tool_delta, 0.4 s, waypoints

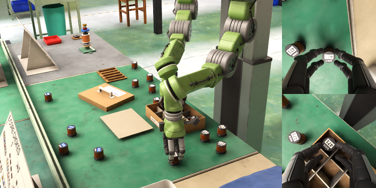R 114 741 1431, 15 90 41, 94 0 -34, 31, tips 19 -23 147, 18 24 147, -18 24 146, -18 -25 146. L 82 738 1054, 0 100 0, 16 0 -99, 25, tips 18 20 147, 18 -21 147, -18 -22 147, -18 22 147. Base. Camera 779, -2 43 90, 100 5 0

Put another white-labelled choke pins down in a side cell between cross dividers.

R500500501500500500506t500497500i500503500m500501500r500499500 L499500500500500500490t500493499i500509499m500509498r500488499
